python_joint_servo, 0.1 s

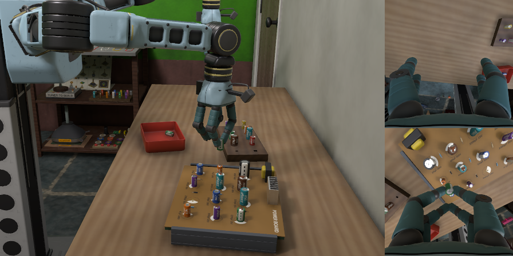R joints 115 67 -119 90 -82 85 -26, 486 -409 130, -3 -3 -100, -69 -72 4, 8, tips 18 -11 129, 19 13 130, -19 5 127, -19 -5 127. L joints 108 34 -96 77 -76 97 -46, 543 177 232, 0 0 -100, 0 -100 0, 112, tips 19 66 131, 19 -66 131, -19 -66 131, -19 66 131. Torso joints 632. Base. Camera 359 -1288 480, 8 93 -35, 100 -8 2
right.servo_j([2.001, 1.165, -2.085, 1.567, -1.426, 1.492, -0.460])
right.gripper.move(0.008)
right.move_thumb(0.018, -0.011, 0.129)
right.move_index(0.019, 0.013, 0.130)
right.move_middle(-0.019, 0.005, 0.127)
right.move_ring(-0.019, -0.005, 0.127)
left.servo_j([1.880, 0.590, -1.678, 1.350, -1.335, 1.691, -0.811])
left.gripper.move(0.112)
left.move_thumb(0.019, 0.066, 0.131)
left.move_index(0.019, -0.066, 0.131)
left.move_middle(-0.019, -0.066, 0.131)
left.move_ring(-0.019, 0.066, 0.131)
torso.move(0.632)
base.move(0.000, 0.000, 0.000)

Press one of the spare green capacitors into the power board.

right.servo_j([2.039, 1.362, -2.097, 1.611, -1.513, 1.559, -0.511])
right.gripper.move(0.000)
right.move_thumb(0.019, 0.016, 0.111)
right.move_index(0.019, -0.031, 0.094)
right.move_middle(-0.019, -0.029, 0.097)
right.move_ring(-0.019, 0.029, 0.098)
left.servo_j([1.880, 0.590, -1.678, 1.349, -1.335, 1.691, -0.811])
